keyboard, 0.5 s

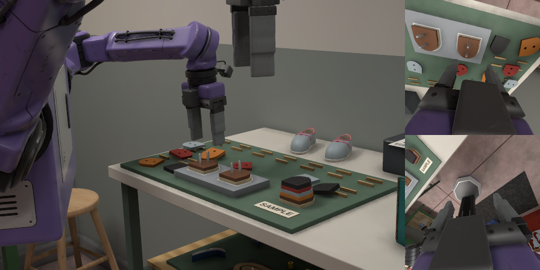R 61 96 768, 0 100 0, 15 0 -99, 94. L -3 321 1271, 5 100 3, -64 1 77, 65. Camera 1274, -1 24 97, 100 4 0

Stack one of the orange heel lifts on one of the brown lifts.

L> d1 f27 w83 i5 q1 l6
